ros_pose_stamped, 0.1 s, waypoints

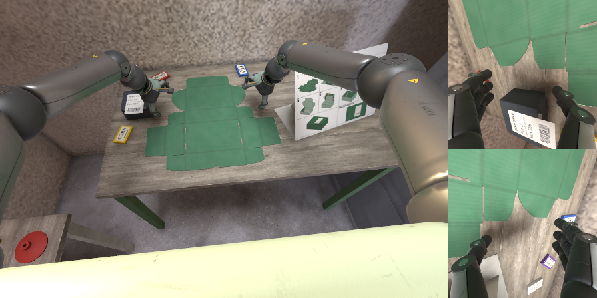R 785 -214 896, 45 12 -89, 85 24 46, 108, tips 0 -64 146, 23 62 147, 0 62 147, -23 62 147. L 786 199 898, 46 -10 -88, -86 21 -47, 104, tips 0 62 145, 23 -59 147, 0 -59 147, -23 -59 147. Base. Head -6 58. Camera 126 -7 1539, 52 -5 -85, -10 -99 0
right_pose: {position: {x: 0.7852, y: -0.2138, z: 0.8959}, orientation: {x: 0.588, y: 0.773, z: 0.188, w: 0.146}}
right_gripper: {position: 0.1081}
right_thumb: {thumb_x: 0.0000, thumb_y: -0.0640, thumb_z: 0.1455}
right_index: {index_x: 0.0230, index_y: 0.0618, index_z: 0.1470}
right_middle: {middle_x: 0.0000, middle_y: 0.0618, middle_z: 0.1470}
right_ring: {ring_x: -0.0230, ring_y: 0.0618, ring_z: 0.1470}
left_pose: {position: {x: 0.7864, y: 0.1994, z: 0.8980}, orientation: {x: -0.599, y: 0.763, z: -0.188, w: 0.153}}
left_gripper: {position: 0.1039}
left_thumb: {thumb_x: 0.0000, thumb_y: 0.0625, thumb_z: 0.1450}
left_index: {index_x: 0.0230, index_y: -0.0589, index_z: 0.1469}
left_middle: {middle_x: 0.0000, middle_y: -0.0591, middle_z: 0.1469}
left_ring: {ring_x: -0.0230, ring_y: -0.0591, ring_z: 0.1469}
base: {forward: 0.0000, left: 0.0000, turn_left: 0.000}
head: {pan: -0.100, tilt: 1.018}

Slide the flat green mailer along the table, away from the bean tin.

right_pose: {position: {x: 0.7905, y: -0.2144, z: 0.8934}, orientation: {x: 0.589, y: 0.773, z: 0.187, w: 0.146}}
right_gripper: {position: 0.1033}
right_thumb: {thumb_x: 0.0000, thumb_y: -0.0632, thumb_z: 0.1455}
right_index: {index_x: 0.0230, index_y: 0.0590, index_z: 0.1470}
right_middle: {middle_x: 0.0000, middle_y: 0.0590, middle_z: 0.1470}
right_ring: {ring_x: -0.0230, ring_y: 0.0590, ring_z: 0.1470}
left_pose: {position: {x: 0.7867, y: 0.1999, z: 0.8974}, orientation: {x: -0.598, y: 0.764, z: -0.190, w: 0.149}}
left_gripper: {position: 0.1007}
left_thumb: {thumb_x: 0.0000, thumb_y: 0.0575, thumb_z: 0.1460}
left_index: {index_x: 0.0230, index_y: -0.0560, index_z: 0.1474}
left_middle: {middle_x: 0.0000, middle_y: -0.0562, middle_z: 0.1474}
left_ring: {ring_x: -0.0230, ring_y: -0.0562, ring_z: 0.1474}
base: {forward: 0.0005, left: 0.0004, turn_left: 0.000}
head: {pan: -0.103, tilt: 1.018}
